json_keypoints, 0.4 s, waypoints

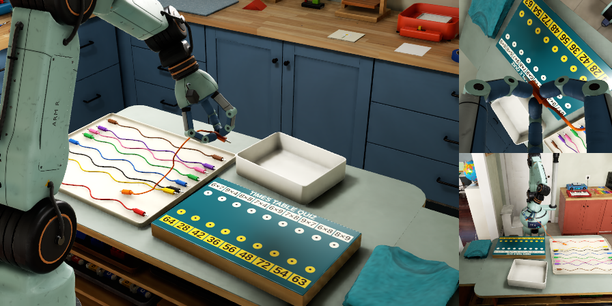R 431 -51 1063, 6 -49 -87, -12 86 -49, 11, tips 0 -13 131, 12 8 130, -12 7 130. Base. Camera -496 -724 1669, 71 50 -49, 57 -82 -2
{"arm": {"points": [422.8, 7.7, 1168.0, 432.5, -64.2, 1071.2, 428.7, -37.2, 1055.8], "thumb": [0.0, -12.6, 131.2], "index": [12.0, 7.6, 130.4], "middle": [-12.4, 6.8, 130.4]}, "base": [0.0, 0.0, 0.000]}

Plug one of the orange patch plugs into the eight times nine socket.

{"arm": {"points": [424.9, -113.1, 1231.3, 433.6, -181.0, 1132.3, 431.2, -163.9, 1122.3], "thumb": [0.0, -12.4, 131.2], "index": [2.0, 5.6, 124.4], "middle": [-0.4, 4.8, 122.4]}, "base": [0.0, 0.2, 0.000]}
